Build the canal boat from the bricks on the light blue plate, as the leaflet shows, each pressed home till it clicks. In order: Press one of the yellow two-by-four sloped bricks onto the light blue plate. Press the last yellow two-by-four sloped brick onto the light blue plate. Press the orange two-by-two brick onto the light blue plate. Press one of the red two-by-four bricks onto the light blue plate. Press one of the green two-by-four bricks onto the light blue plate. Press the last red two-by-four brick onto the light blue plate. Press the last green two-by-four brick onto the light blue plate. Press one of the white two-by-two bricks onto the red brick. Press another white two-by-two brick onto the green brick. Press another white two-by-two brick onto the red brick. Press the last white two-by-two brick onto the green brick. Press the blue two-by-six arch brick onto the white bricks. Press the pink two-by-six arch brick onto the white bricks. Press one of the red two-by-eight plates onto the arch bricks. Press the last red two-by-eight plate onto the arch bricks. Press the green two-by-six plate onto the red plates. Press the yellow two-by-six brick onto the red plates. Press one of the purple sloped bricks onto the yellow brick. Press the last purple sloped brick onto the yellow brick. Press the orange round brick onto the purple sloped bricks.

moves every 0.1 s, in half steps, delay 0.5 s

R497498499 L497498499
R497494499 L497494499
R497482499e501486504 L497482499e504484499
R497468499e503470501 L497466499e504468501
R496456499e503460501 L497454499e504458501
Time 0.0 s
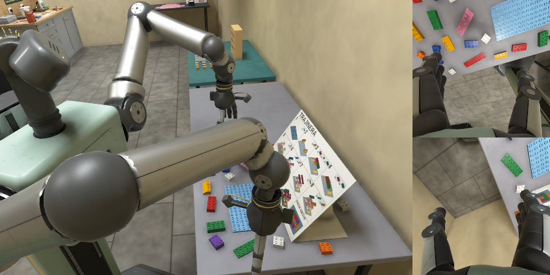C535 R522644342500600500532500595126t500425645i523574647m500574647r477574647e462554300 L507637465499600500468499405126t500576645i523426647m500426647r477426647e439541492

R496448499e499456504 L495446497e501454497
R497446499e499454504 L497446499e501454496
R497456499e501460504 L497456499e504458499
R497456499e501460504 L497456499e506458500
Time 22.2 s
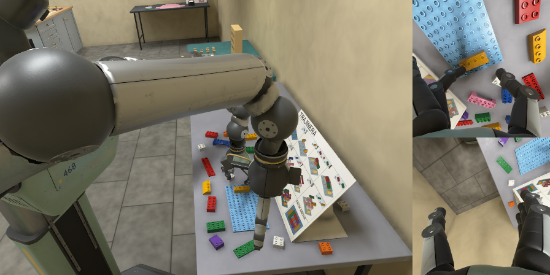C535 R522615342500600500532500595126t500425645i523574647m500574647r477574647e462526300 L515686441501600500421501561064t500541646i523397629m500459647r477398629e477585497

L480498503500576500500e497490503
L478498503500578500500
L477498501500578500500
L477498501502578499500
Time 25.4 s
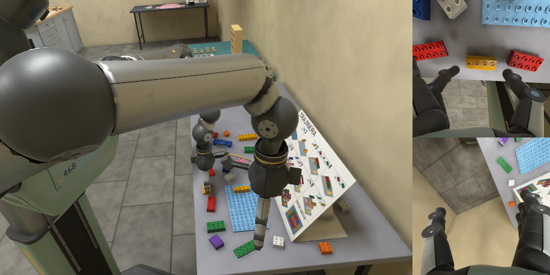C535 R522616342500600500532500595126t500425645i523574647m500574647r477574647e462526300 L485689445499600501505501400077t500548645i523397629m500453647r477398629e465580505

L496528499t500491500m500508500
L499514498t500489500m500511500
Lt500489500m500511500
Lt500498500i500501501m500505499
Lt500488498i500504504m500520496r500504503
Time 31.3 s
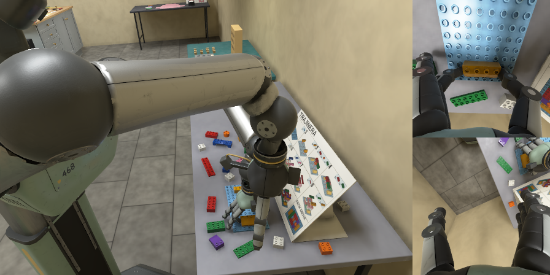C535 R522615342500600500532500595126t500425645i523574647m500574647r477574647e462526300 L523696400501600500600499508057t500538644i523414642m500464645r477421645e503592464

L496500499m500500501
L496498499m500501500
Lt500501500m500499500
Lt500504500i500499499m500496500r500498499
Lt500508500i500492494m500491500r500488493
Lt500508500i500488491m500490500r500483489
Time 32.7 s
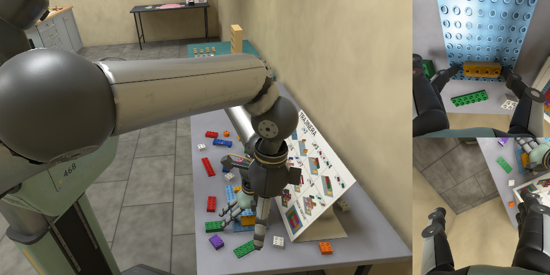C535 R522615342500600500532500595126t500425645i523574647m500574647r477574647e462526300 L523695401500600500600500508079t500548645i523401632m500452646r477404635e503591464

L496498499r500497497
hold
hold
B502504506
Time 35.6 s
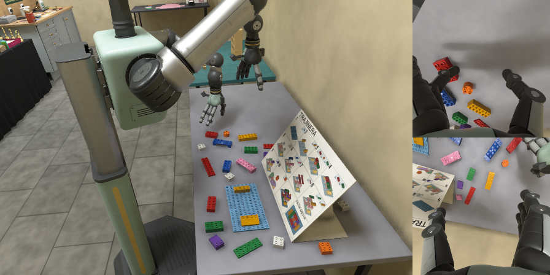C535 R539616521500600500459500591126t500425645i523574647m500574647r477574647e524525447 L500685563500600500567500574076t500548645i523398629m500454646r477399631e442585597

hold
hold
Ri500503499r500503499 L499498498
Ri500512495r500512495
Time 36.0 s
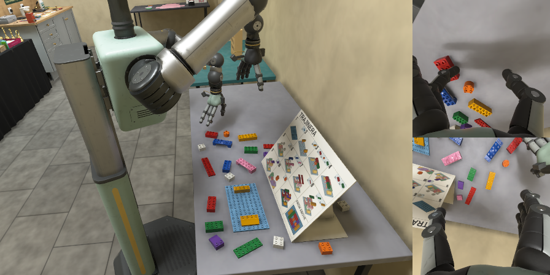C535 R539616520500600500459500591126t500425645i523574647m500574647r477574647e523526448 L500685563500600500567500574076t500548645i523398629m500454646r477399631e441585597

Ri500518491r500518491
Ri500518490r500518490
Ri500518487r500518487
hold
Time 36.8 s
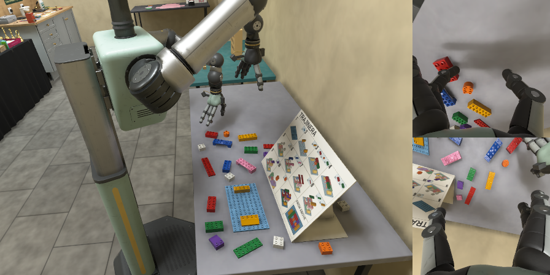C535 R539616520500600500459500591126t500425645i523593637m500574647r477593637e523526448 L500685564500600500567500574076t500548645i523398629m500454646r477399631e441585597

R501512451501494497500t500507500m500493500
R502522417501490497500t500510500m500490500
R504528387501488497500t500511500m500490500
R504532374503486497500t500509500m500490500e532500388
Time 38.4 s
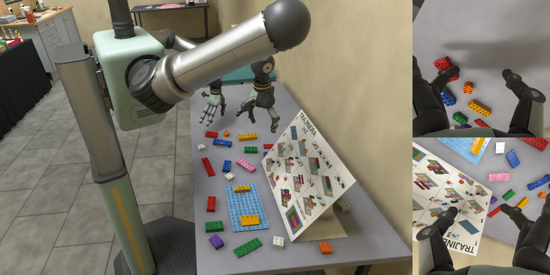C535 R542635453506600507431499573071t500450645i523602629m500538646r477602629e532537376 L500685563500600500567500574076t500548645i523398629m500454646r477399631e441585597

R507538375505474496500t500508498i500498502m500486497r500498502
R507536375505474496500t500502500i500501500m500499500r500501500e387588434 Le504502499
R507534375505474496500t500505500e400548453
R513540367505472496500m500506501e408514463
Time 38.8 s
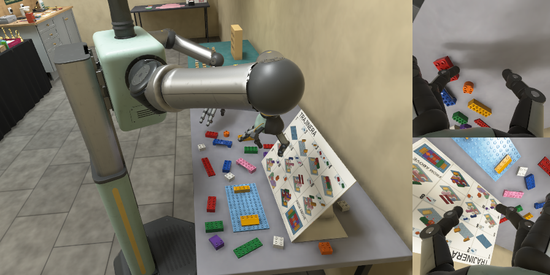C535 R544643425508599512420499560055t500459645i523602629m500532647r477602629e515557345 L500685563500600500567500574076t500548645i523398629m500454646r477399631e441585597

R520542377505472496500e438492479
R540550394505470496500
R564564413507470496500
R585572446508468497500
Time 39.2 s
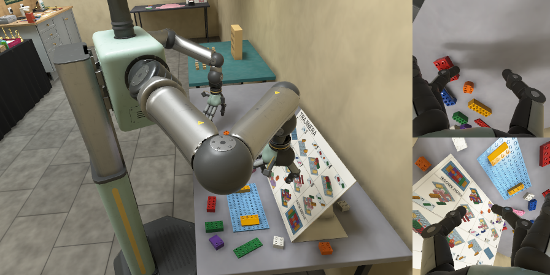C535 R546651399508598519410499543044t500464645i523603629m500526646r477603629e491576329 L500685563500600500567500574076t500548645i523398629m500454646r477399631e441586597

R596574478508468497500
R597572501508468497500
R589568508508472497500
R566556509506478498500
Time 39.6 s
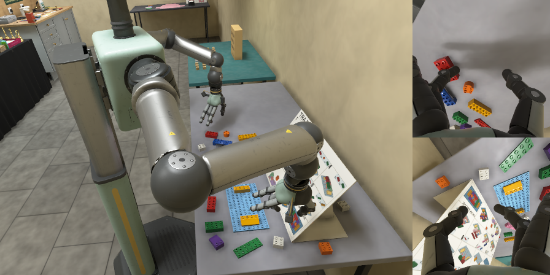C535 R552661373505597525403499523046t500467645i523601630m500531646r477601630e486574327 L500685563500600500567500574076t500548645i523398629m500454646r477399631e442585597

R537542504504484499500
R514524504501490497500
R503506503
R498498501
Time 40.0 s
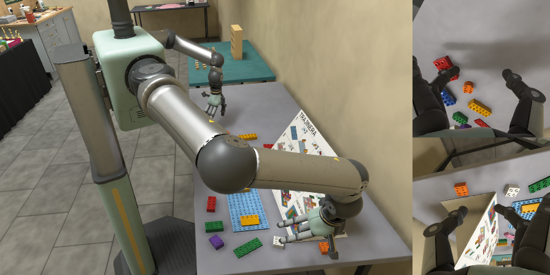C535 R573678368498595532400499499046t500467645i523601630m500531646r477601630e511574340 L500685563499600500567500574076t500548645i523398629m500454646r477399631e442585597

hold
hold
hold
hold
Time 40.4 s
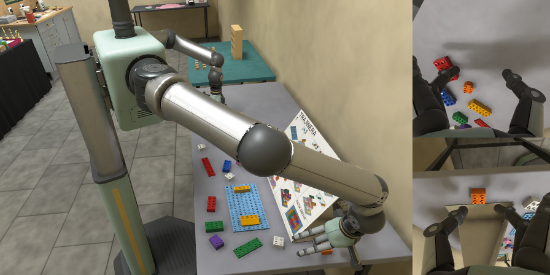C535 R581686369496594534401499488046t500467645i523601630m500531646r477601630e519577347 L500685563500600500567500574076t500548645i523398629m500454646r477399631e441585597

R495494504
hold
R496496501
hold
hold
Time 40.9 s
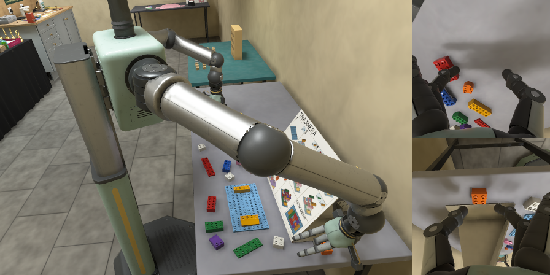C535 R581686369496594534401500489046t500467645i523601630m500531646r477601630e519577347 L500685563500600500567500574076t500548645i523398629m500454646r477399631e441585597

R501512508
R503526516
R502528512
R499526504500502500500t500501500m500499500
R498524501t500505500m500495500
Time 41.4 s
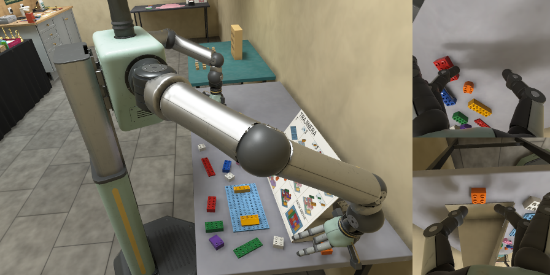C535 R581686369496594534401500489046t500467645i523601630m500531646r477601630e518577347 L500685563500600500567500574076t500548645i523398629m500454646r477399631e441585597

R498524501500500500500t500508500m500492500
R498514501t500511500m500490500
Rt500512500m500490500
Rt500506498i500500499m500490497r500500499
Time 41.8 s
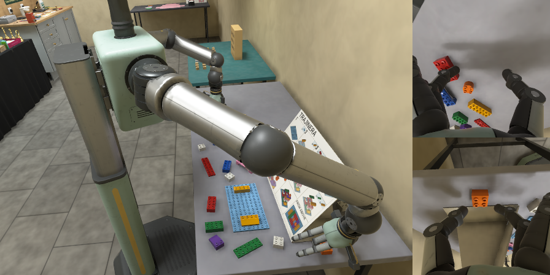C535 R581691372496594534401500489046t500467645i523601630m500531646r477601630e521579349 L500685563500600500567500574076t500548645i523398629m500454646r477399631e441585597

Rt500514494i500498502m500476490r500498502
Rt500523489i500495504m500463480r500495504
R496498501t500525489i500494505m500463480r500494505
R494494500t500526489i500493505m500463480r500493505
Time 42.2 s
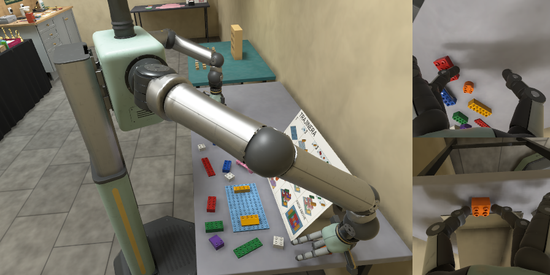C535 R582696372495594534401499489030t500475645i523601630m500522646r477601630e522581351 L500685563500600500567500574076t500548645i523398629m500454646r477399631e441585597

R480476496i500493505r500493505
R459456491t500525489
R425444483i500495503r500495503
R396438480
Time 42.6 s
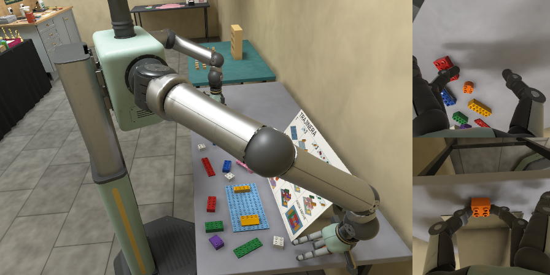C535 R582696371496594534401499489025t500477644i523597634m500520646r477597634e522581351 L500685563500600500567500574076t500548645i523398629m500454646r477399631e441585597

R380442494i500496502r500496502
R381454517500498500500i500496502r500496502
R391474553501496502500i500495502r500495502e421502465
R406490586e450508483
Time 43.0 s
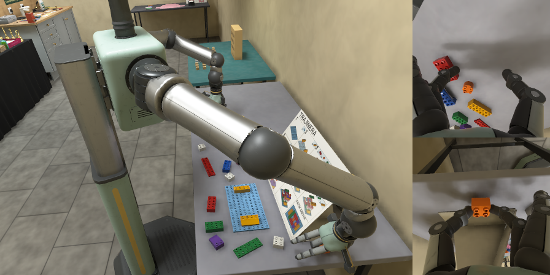C535 R576690370496594534401499489025t500477644i523590639m500520646r477590639e513577342 L500685563499600500567500574076t500548645i523398629m500454646r477399631e441585597

R420504607i500495502r500495502
R429512615500498500500
R430518620501496502500
R439518620503496501500
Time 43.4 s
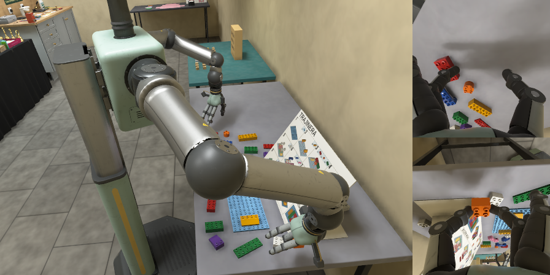C535 R550679370496594533401500489025t500478644i523584642m500520646r477584642e490574328 L500685563500600500567500574076t500548645i523398629m500454646r477399631e441586597

R445522613
R455522597502498499500
R468526570502496499500
R482530540
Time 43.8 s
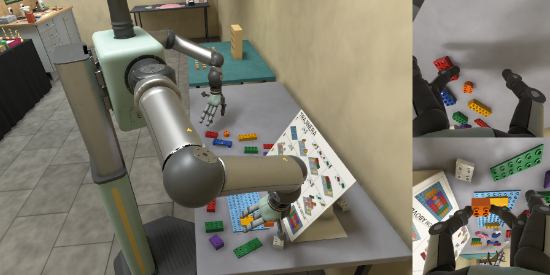C535 R534681394495594533401499487025t500477644i523579644m500520646r477579644e490574329 L500685563500600500567500574076t500548645i523398629m500454646r477399631e442586597

R494520515
hold
hold
hold
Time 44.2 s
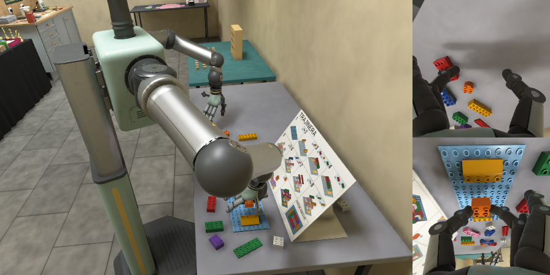C535 R523686417494594534401499485025t500478644i523579644m500520646r477579644e505576336 L500685563500600500567500574076t500548645i523398629m500454646r477399631e442586597

R498498501
hold
R500500500
R506502500500502500500
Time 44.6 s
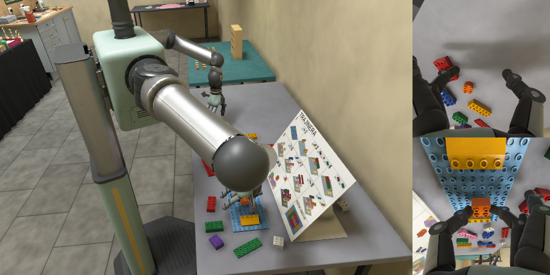C535 R522690420494594534401499484025t500478644i523579644m500520646r477579644e507577338 L500685563500600500567500574076t500548645i523398629m500454646r477399631e441586597

R506506500
R502512499
R499512498
R498508501
hold
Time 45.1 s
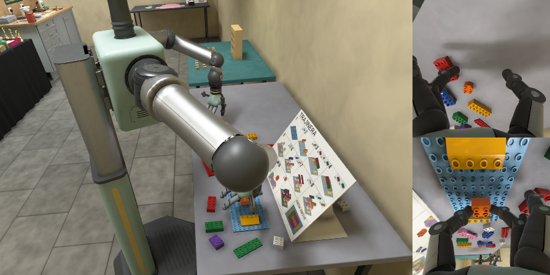C535 R522690420494594534401499484025t500478644i523579644m500520646r477579644e508577338 L500685563500600500567500574076t500548645i523398629m500454646r477399631e441586597

hold
hold
hold
hold
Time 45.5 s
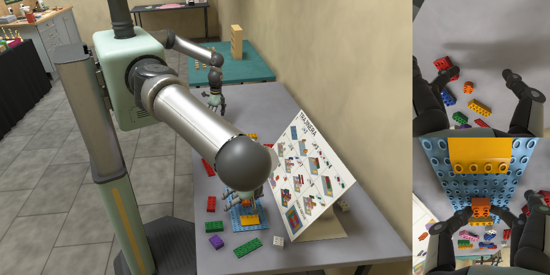C535 R523692420494594534401499485025t500478644i523579644m500520646r477579644e509578339 L500685563500600500567500574076t500548645i523398629m500454646r477399631e441586597

R497500499
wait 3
R499500498
R497504499
R498506501
R498508501
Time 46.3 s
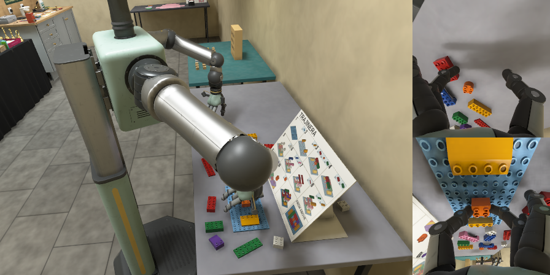C535 R523693420494594534401499485025t500478644i523579644m500520646r477579644e509578339 L500685563500600500567500574076t500548645i523398629m500454646r477399631e441586597

R497512497
R496518493
R493522492
R493526492
hold
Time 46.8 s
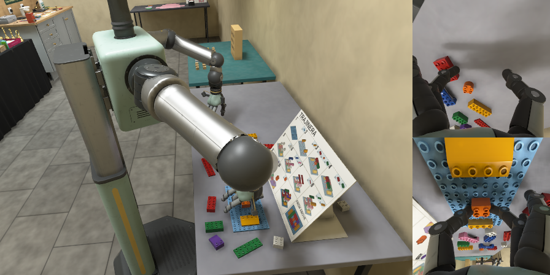C535 R523694420494594534401499485025t500478644i523579644m500520646r477579644e510578339 L500685563500600500567500574076t500548645i523398629m500454646r477399631e442586597

hold
hold
R496508495
R499496498
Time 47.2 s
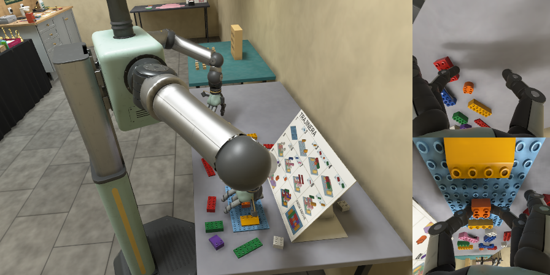C535 R523695420495593535401500485024t500478643i523579644m500520644r477579644e509579339 L499685563500600500567500574076t500548645i523398629m500454646r477399631e442586597

R500494500
R498492501
R496492501
hold
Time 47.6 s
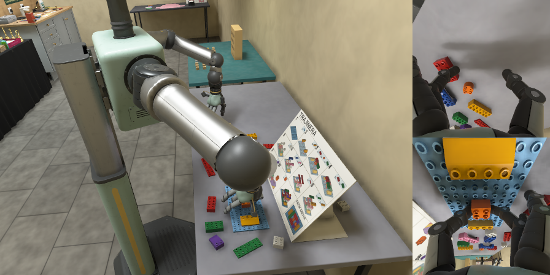C535 R523695420494594535401500485025t500477643i523579644m500520645r477579644e509579339 L500685563500600500567500574076t500548645i523398629m500454646r477399631e442586597

hold
R500498500
hold
hold
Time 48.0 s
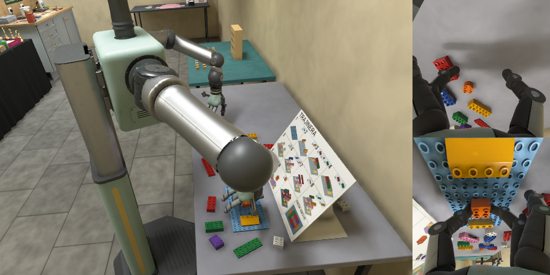C535 R523693420494594534401499485025t500477643i523579644m500520645r477579644e509578339 L500685563500600500567500574076t500548645i523398629m500454646r477399631e442586597

R498502501500502500500
R498504501
R498506501500502500500
R498506501
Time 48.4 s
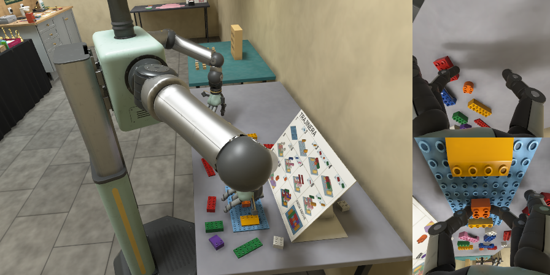C535 R523693420494594534401499485025t500477643i523579644m500520645r477579644e509578339 L500685563500600500567500574076t500548645i523398629m500454646r477399631e441586597

R497512497
R494518494
R494518494
R493518492
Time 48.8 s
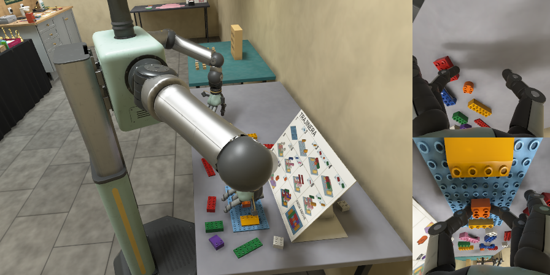C535 R523694420494594534401499486025t500477643i523579644m500520645r477579644e510579340 L500685563500600500567500574076t500548645i523398629m500454646r477399631e441586597

R493520492
hold
hold
R494512496t500513496m500480493
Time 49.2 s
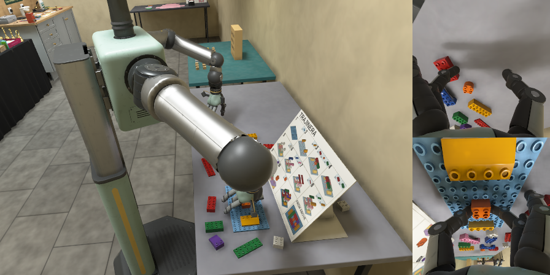C535 R523695420495593535401500486025t500477643i523579644m500520645r477579644e510579340 L500685563500600500567500574076t500548645i523398629m500454646r477399631e442586597

R497504497t500500501m500499500
R497502499t500499500m500500501
R498502501m500501500
Rt500499500
R497500499t500499500
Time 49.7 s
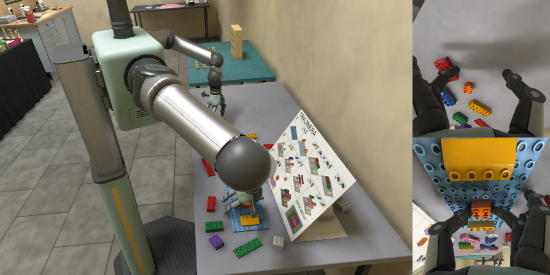C535 R523696420495593535401500486025t500478643i523579644m500520645r477579644e509579339 L500685563500600500567500574076t500548645i523398629m500454646r477399631e442586597

Rt500495500i500502499m500504500r500502499
Rt500493501i500512494m500508501r500512494
Rt500493501i500514492m500509501r500514492
Rt500496501i500513492m500509502r500513492
